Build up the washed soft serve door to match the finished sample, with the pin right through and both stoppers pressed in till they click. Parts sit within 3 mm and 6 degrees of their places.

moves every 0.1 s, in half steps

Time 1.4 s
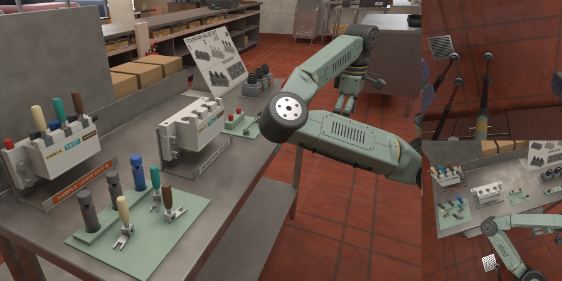C528 R605598462500600500560500580120e541570408

hold
R500494500
R500480500e500482500
R500466500e500464500
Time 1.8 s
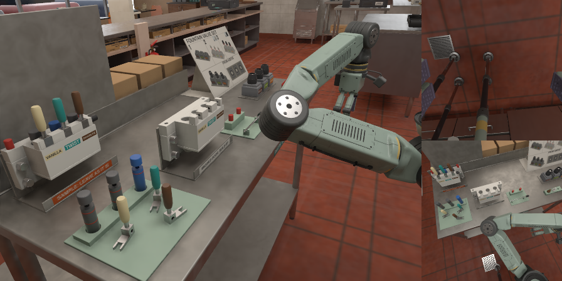C528 R605595462500600500560500580120e541569408

R500458500e500454500
R500462500e500460500
R500476500e500474500
hold
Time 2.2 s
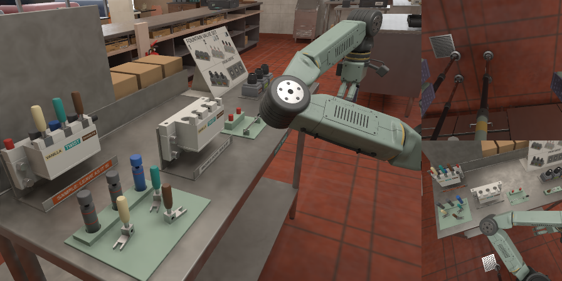C528 R605588462500600500560500580120e541560408

hold
hold
R500498500
hold
B503502500
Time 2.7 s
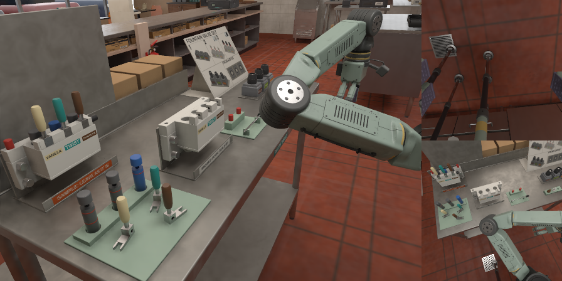C528 R605588462500600500560500580120e541560408

B514507500
B527513500
B534517500
B533517500
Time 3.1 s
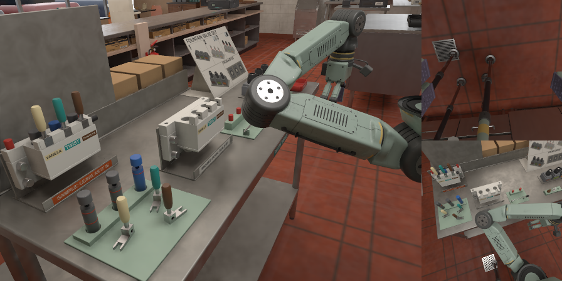C528 R592588465500600500560500580120e531560409

B520511500
hold
hold
hold
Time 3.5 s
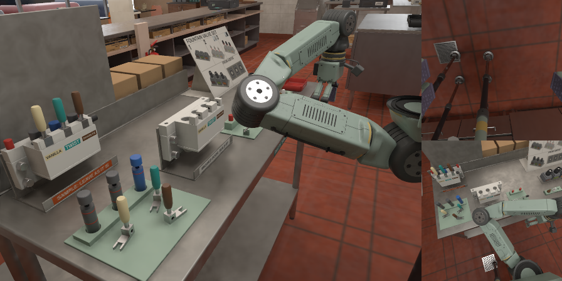C528 R589588465500600500560500580120e525560410

hold
hold
hold
R488500493500498500460e499490474
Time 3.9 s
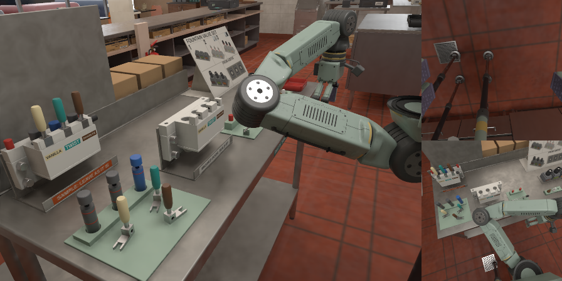C528 R589588465500600500560500580120e525560410

R471498485501496502460e499474441
R447496472502494504460e503462403
R428496461504492505460e506472382
R411496451504490505460e511484369
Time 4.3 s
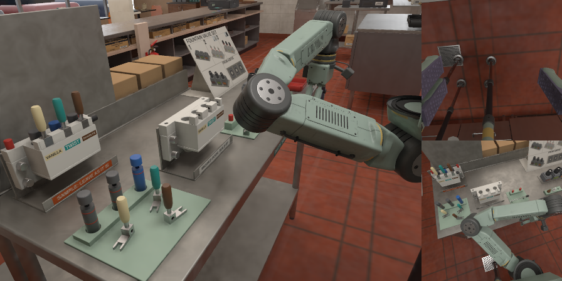C528 R576588458498600502555500583094e526555392

R403494448503490505460e520488369
R399494446503490505460e526498382
R398496444502490504500e533500387
R398496444502492504500e533506401
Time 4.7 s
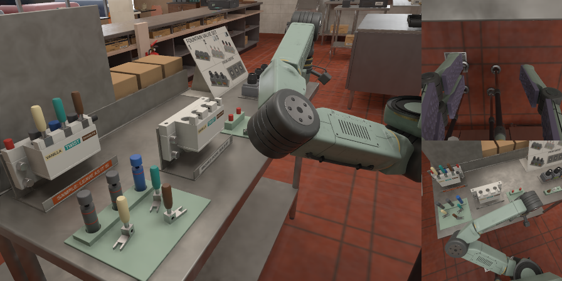C528 R555587447495600504549499587058e530554366

R398496444500492504500e540498411
R398494444500494504500e539500422
R398494444500494504500e545492430
R398496442e537500443
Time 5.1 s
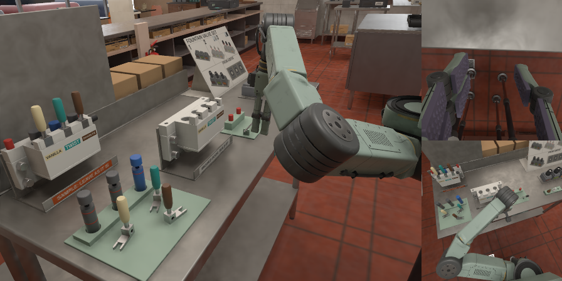C528 R533586435493600504545500589050e539554349

R400496443499498503500e533498453
R400496443e531492463
R400496443499498503500e520500473
R399496446502496504500e508512483
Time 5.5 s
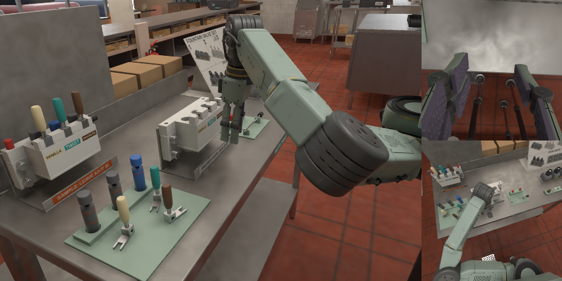C528 R512585423492600504545500590050e545554340

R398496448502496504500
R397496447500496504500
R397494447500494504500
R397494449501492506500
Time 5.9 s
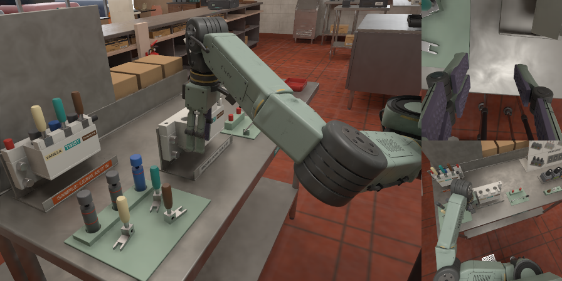C528 R491584411490599505541499591050e544557339

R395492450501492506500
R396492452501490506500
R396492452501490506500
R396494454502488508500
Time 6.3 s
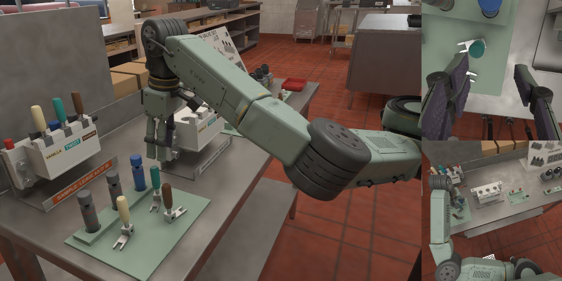C528 R469582400487599505535499594050e541558343

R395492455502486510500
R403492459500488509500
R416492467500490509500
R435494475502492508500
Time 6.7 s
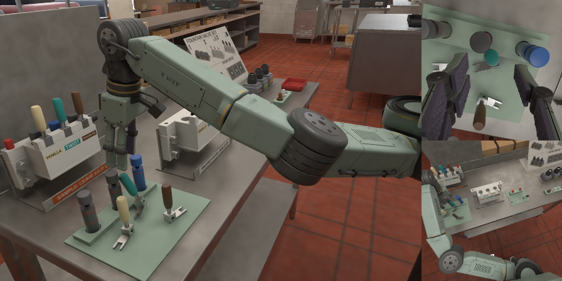C528 R450580392482598506527499596050e536557351

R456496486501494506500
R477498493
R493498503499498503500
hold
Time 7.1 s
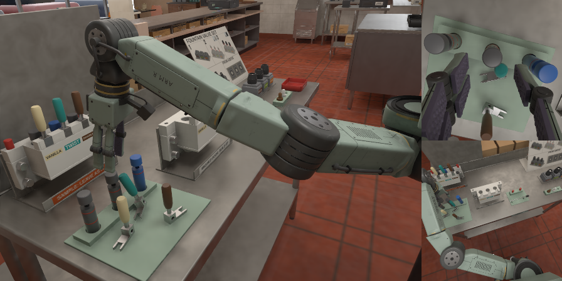C528 R446580390480598505525500597050e535556354

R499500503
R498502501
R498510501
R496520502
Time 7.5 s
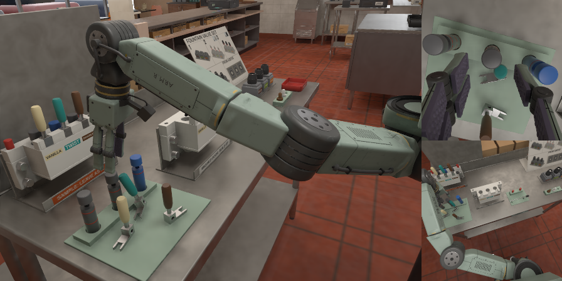C528 R446581390479598505525500597050e534557354

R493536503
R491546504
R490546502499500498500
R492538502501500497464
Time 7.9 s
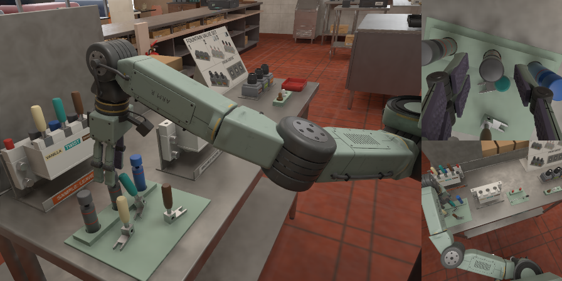C528 R444590391480598505525500597050e534561353

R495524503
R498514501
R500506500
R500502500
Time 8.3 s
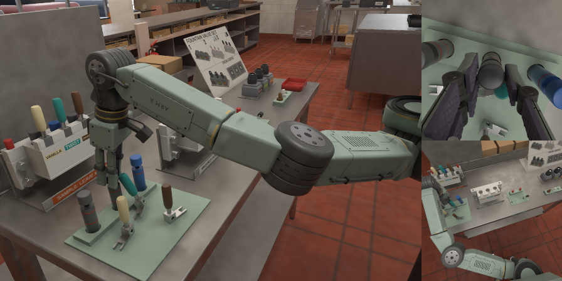C528 R443593391481598505525499597027e533563353

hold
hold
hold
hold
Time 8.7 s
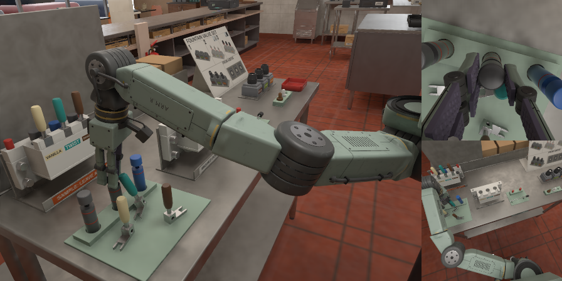C528 R443593391481598505525500597026e533563353

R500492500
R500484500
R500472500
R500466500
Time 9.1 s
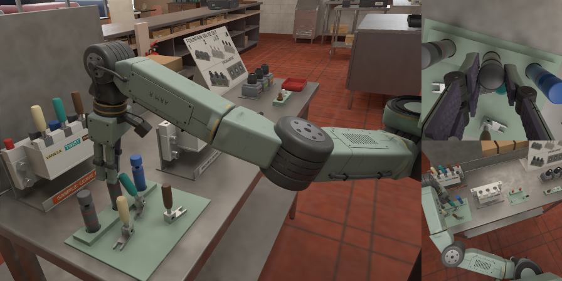C528 R443589391481598506525499597026e533561354

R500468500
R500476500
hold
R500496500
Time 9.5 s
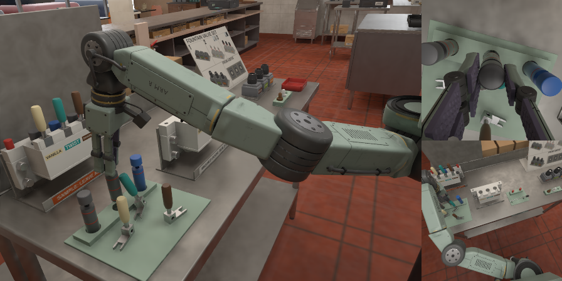C528 R443585391481598506525499597026e533558356

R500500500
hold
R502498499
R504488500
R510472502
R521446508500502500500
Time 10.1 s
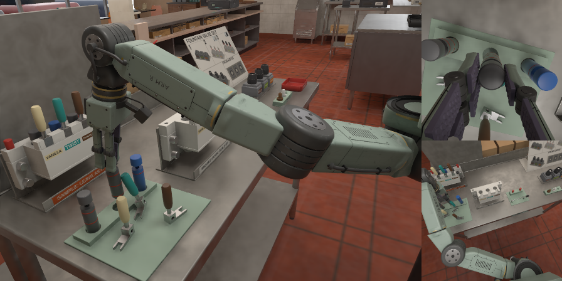C528 R445581391481598506525499597026e533557356

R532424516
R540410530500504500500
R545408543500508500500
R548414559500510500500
